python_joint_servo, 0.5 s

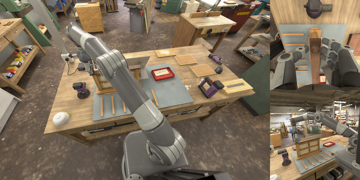R joints -32 51 -4 46 -28 100 1, 682 367 299, 0 0 -100, 100 -5 0, 40, tips 0 -32 176, 30 30 178, 0 31 178, -30 30 178. Torso joints 866. Base. Head -11 53. Camera 12 143 847, 59 -11 -80, -19 -98 0
arm.servo_j([-0.560, 0.894, -0.065, 0.800, -0.485, 1.740, 0.024])
arm.gripper.move(0.040)
arm.move_thumb(0.000, -0.032, 0.176)
arm.move_index(0.030, 0.030, 0.178)
arm.move_middle(0.000, 0.031, 0.178)
arm.move_ring(-0.030, 0.030, 0.178)
torso.move(0.866)
base.move(0.000, 0.000, 0.000)
head.move(-0.190, 0.930)

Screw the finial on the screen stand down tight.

arm.servo_j([-0.487, 0.891, 0.104, 0.806, -0.613, 1.735, -0.929])
arm.gripper.move(0.039)
arm.move_index(0.030, 0.029, 0.178)
arm.move_middle(0.000, 0.030, 0.178)
